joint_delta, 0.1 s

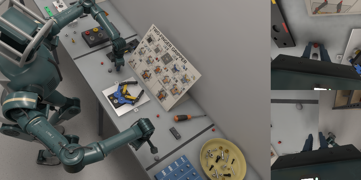R joints 108 48 -108 77 -77 88 -107, 541 -328 906, 0 0 -100, -72 -70 0, 22. L joints 101 45 -110 103 -85 77 -109, 458 205 818, 0 0 -100, 26 -97 0, 28. Torso joints 280. Base. Camera 360 -699 1995, 14 52 -84, 99 -7 13

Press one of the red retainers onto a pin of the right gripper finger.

L497499499499498498501500 B500500500
